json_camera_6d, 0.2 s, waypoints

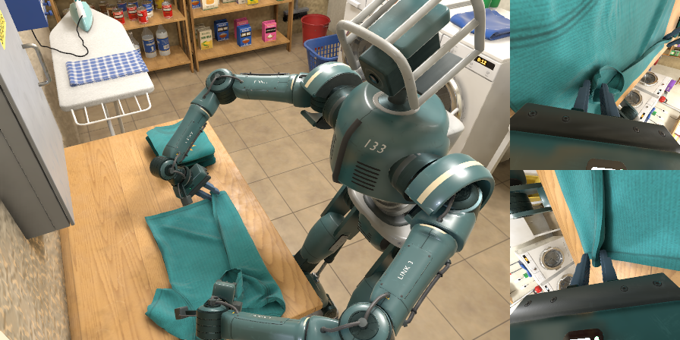R -135 77 1245, 59 39 71, -70 68 20, 20. L -68 322 985, 9 9 99, 17 -98 7, 19. Base. Camera 928, 0 -74 -68
{"right": {"position": [-0.135, 0.077, 1.245], "rotation": [0.406, 0.613, -0.678, -0.701, 0.685, 0.199], "gripper": 0.020}, "left": {"position": [-0.068, 0.322, 0.985], "rotation": [-0.982, -0.161, 0.101, 0.168, -0.983, 0.074], "gripper": 0.019}, "base": [0.000, 0.000, 0.000]}

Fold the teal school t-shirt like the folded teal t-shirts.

{"right": {"position": [-0.136, 0.077, 1.245], "rotation": [0.406, 0.613, -0.677, -0.701, 0.685, 0.200], "gripper": 0.020}, "left": {"position": [-0.068, 0.327, 0.987], "rotation": [-0.982, -0.160, 0.102, 0.168, -0.982, 0.083], "gripper": 0.020}, "base": [0.000, 0.000, 0.000]}
